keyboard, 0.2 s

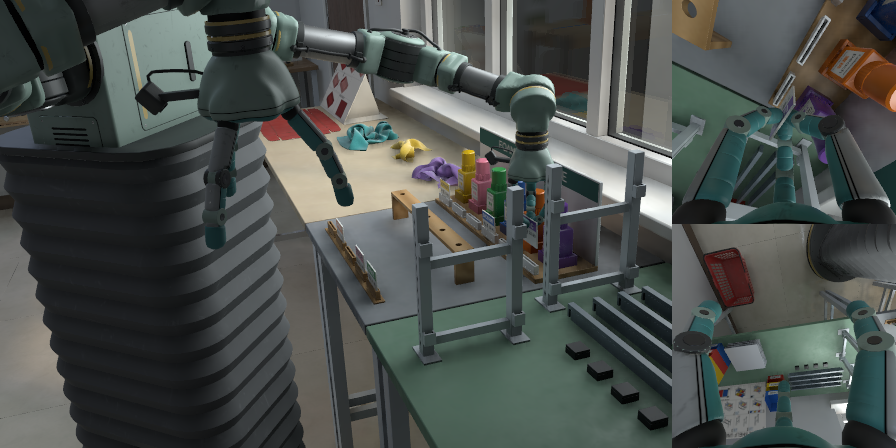R -94 220 625, 0 100 0, 43 0 90, 142, tips 0 -82 147, 71 41 147, -71 41 147. L 337 514 1215, 0 100 0, 27 0 96, 0, tips 0 8 145, 9 -5 146, -6 -2 145. Base. Camera 620, -3 37 93, 100 9 0

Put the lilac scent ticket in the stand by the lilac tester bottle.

L> d1 f1 w1 x1
